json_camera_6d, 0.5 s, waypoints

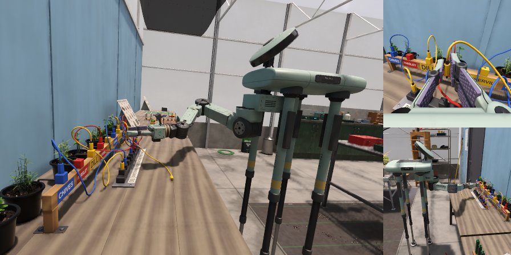R -268 22 856, -88 3 -47, -47 -20 86, 12. Base. Camera 1174, 8 -98 -16
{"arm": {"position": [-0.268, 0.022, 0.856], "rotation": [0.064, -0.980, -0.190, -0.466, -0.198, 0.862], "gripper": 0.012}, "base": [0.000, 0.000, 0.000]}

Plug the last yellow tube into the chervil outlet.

{"arm": {"position": [-0.273, 0.060, 0.863], "rotation": [0.073, -0.978, -0.193, -0.465, -0.204, 0.861], "gripper": 0.000}, "base": [0.000, 0.000, 0.000]}
